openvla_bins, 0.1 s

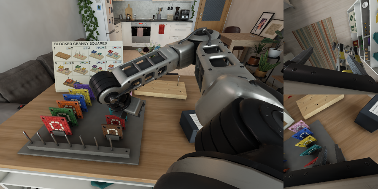R -28 64 493, 27 38 88, 89 26 -38, 26. L -397 286 -53, 0 83 56, 60 -45 67, 110. Base. Head -53 34. Camera 448, 0 -83 -56

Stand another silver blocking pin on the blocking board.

117 136 115 128 126 126 60 128 128 128 128 128 128 255 128 128 128 128 128
